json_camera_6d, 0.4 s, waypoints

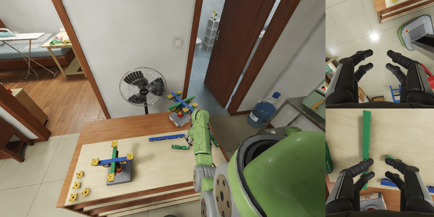R 204 224 883, 0 71 70, -93 26 -27, 26, tips 18 -21 147, 18 21 147, -18 21 147, -18 -21 147. L -577 474 433, 0 71 70, 99 10 -10, 31, tips 18 24 146, 18 -23 146, -18 -24 147, -18 24 146. Base. Head -25 45. Camera 1688, 0 -71 -70
{"right": {"position": [0.204, 0.224, 0.883], "rotation": [0.371, 0.652, -0.661, -0.929, 0.258, -0.266], "gripper": 0.026, "thumb": [0.018, -0.021, 0.147], "index": [0.018, 0.021, 0.147], "middle": [-0.018, 0.021, 0.147], "ring": [-0.018, -0.021, 0.147]}, "left": {"position": [-0.577, 0.474, 0.433], "rotation": [0.141, -0.696, 0.704, 0.990, 0.101, -0.099], "gripper": 0.031, "thumb": [0.018, 0.024, 0.146], "index": [0.018, -0.023, 0.146], "middle": [-0.018, -0.024, 0.147], "ring": [-0.018, 0.024, 0.146]}, "base": [0.000, 0.000, 0.000], "head": [-0.437, 0.779]}

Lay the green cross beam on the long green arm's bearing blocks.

{"right": {"position": [0.248, 0.223, 0.912], "rotation": [0.216, 0.688, -0.693, -0.976, 0.155, -0.151], "gripper": 0.026, "thumb": [0.018, -0.021, 0.147], "index": [0.018, 0.021, 0.147], "middle": [-0.018, 0.021, 0.147], "ring": [-0.018, -0.021, 0.147]}, "left": {"position": [-0.576, 0.474, 0.433], "rotation": [0.141, -0.695, 0.705, 0.990, 0.101, -0.099], "gripper": 0.032, "thumb": [0.018, 0.024, 0.147], "index": [0.018, -0.023, 0.146], "middle": [-0.018, -0.024, 0.147], "ring": [-0.018, 0.023, 0.146]}, "base": [0.000, 0.000, 0.000], "head": [-0.436, 0.779]}
